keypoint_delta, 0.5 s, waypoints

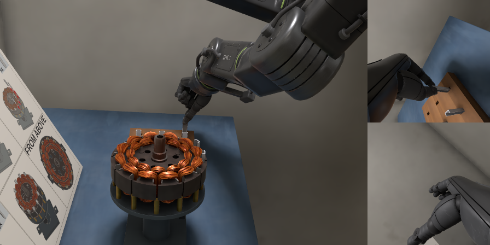R -156 183 997, -63 -12 -77, -77 -5 64, 81, tips 13 -10 103, 18 89 104, 3 90 105, -11 90 102, -24 88 86. L 35 510 1002, -40 92 -3, 1 -3 -100, 0, tips 12 -34 105, 14 -46 106, 6 -37 58, -9 -33 52, -18 -33 47. Base. Camera 572, 3 46 89, 100 -6 0

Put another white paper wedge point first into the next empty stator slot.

R500500499 L493407419500500508508501517t501493498i502507497m500500499r500500498l500499498 B501501500
